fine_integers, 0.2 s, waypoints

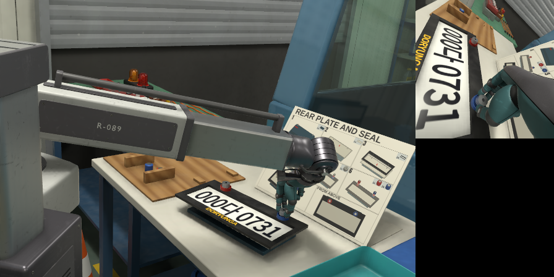R 448 -539 878, -1 1 -100, 90 44 0, 15, tips 14 32 122, 24 62 123, 6 63 123, -8 29 71, -16 30 62. Base. Camera -649 -539 1444, 92 19 -34, 22 -97 8
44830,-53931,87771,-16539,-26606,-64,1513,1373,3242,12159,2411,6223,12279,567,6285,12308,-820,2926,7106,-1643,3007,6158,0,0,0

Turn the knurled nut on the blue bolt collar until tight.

44627,-53843,87844,-22754,-21693,5,50,1773,4542,11659,2210,5337,12083,533,5408,11927,-820,2826,6706,-1543,3008,5858,-8,-8,-6
